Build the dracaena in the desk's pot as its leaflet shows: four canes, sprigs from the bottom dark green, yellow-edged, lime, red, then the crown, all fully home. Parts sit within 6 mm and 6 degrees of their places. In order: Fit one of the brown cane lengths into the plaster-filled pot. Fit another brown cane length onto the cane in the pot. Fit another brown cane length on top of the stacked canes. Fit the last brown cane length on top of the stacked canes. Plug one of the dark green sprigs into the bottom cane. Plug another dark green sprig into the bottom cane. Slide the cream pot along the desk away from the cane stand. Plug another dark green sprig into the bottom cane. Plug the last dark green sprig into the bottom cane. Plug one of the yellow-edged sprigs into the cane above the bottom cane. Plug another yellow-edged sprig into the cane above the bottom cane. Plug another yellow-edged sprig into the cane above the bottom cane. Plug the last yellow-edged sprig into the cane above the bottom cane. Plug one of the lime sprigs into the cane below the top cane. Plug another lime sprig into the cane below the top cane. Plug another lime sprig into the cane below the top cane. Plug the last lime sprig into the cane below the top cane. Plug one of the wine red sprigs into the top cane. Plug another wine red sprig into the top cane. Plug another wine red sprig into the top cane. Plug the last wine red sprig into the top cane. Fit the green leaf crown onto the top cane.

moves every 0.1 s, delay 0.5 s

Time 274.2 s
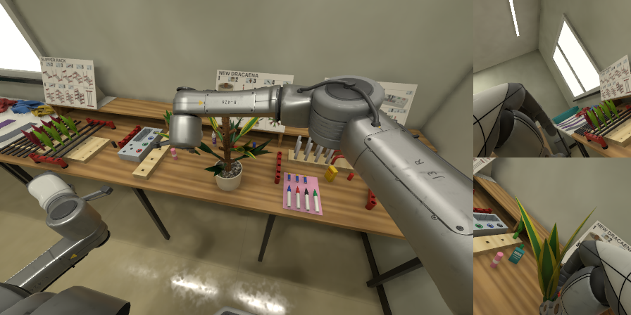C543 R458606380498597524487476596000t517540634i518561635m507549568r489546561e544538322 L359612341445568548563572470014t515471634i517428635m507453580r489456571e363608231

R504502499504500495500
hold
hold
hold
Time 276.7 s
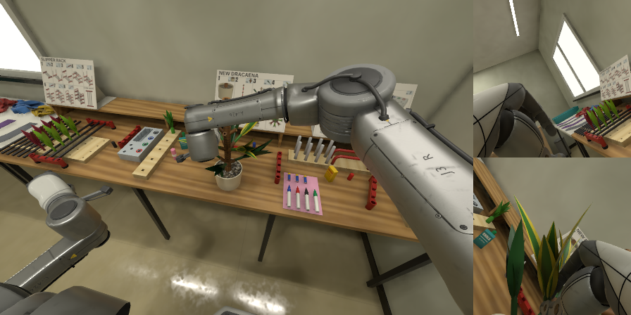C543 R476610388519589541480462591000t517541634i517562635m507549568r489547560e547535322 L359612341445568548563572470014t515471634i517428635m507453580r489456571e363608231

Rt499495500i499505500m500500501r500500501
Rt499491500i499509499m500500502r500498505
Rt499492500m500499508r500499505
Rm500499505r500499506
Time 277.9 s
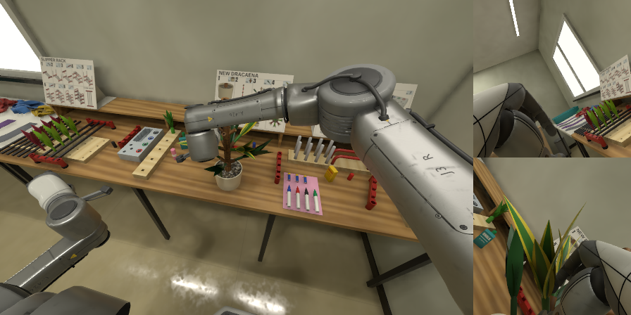C543 R476610388519589541480462591014t515530634i516573636m507547577r489544569e547535322 L359612341445568548563572470014t515471634i517428635m507453580r489456571e363608231

hold
R502497497
R503492496
R504487494
R505485493
R505485493
R504484492500500501500e507495500
R502483489500500502500e508493499
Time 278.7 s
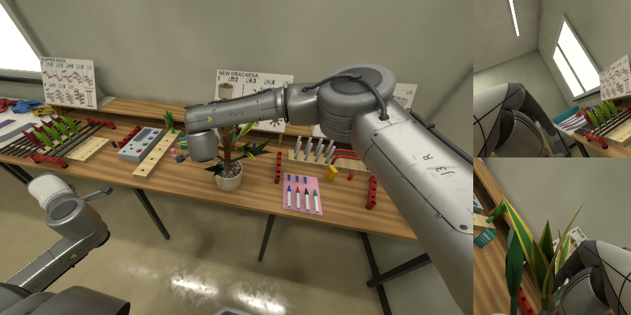C543 R476610388519589541480462591014t515529634i517573636m507547580r489543571e547534322 L359612341445568548563572470014t515471634i517428635m507453580r489456571e363608231

R502480485501501504500
R502474480501501506500
R504467476501501507500
R510462474499501509500
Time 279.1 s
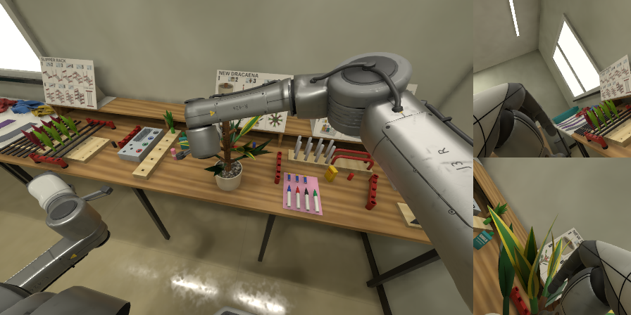C543 R477604386519589541480462590014t515529634i517573636m507547580r489543571e550530322 L359612341445568548563572470014t515471634i517428635m507453580r489456571e363608231

R517459474497502511500
R526460476496502513500
R533463479494502514500
R536468481494503514500
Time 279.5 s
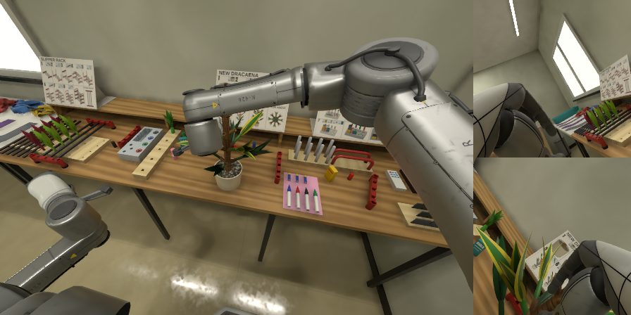C543 R478596380514590542483460590014t515529634i517573636m507547580r489543571e554525321 L359612341445568548563572470014t515471634i517428635m507453580r489456571e363607231

R535473483495503514500
R530478486496502512500
R526482489497501509500
R520486491498500507500
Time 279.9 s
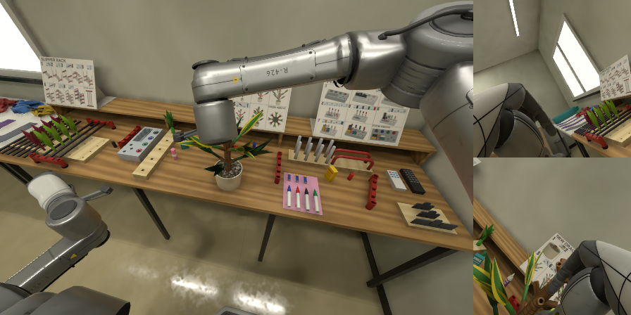C543 R484579369501592540491460591014t515529634i517573636m507547580r489543571e569515317 L359612341445568548563572470014t515471634i517428635m507453580r489456571e363607231

R515490494499500505500
R509494496
R504497498
hold
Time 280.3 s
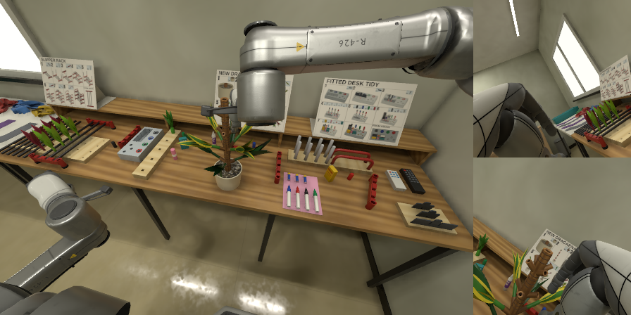C543 R496567362483593534502466594014t515529634i517573636m507547580r489543571e589512310 L359612341445568548563572470014t515471634i517428635m507453580r489456571e362607231

R501499499
hold
hold
hold
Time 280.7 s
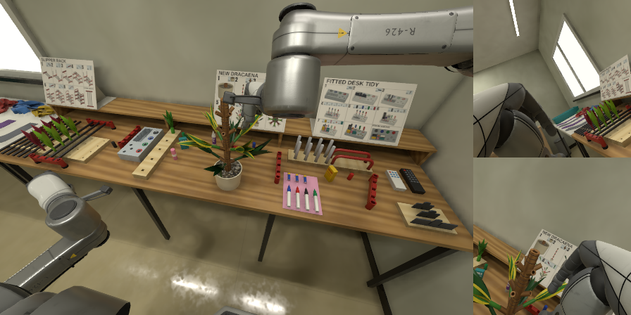C543 R503563360476592533505468595014t515529634i517573636m507547580r489543571e598511306 L359612341445568548563572470014t515471634i517428635m507453580r489456571e362607231

R501499498
hold
hold
hold
B500501500
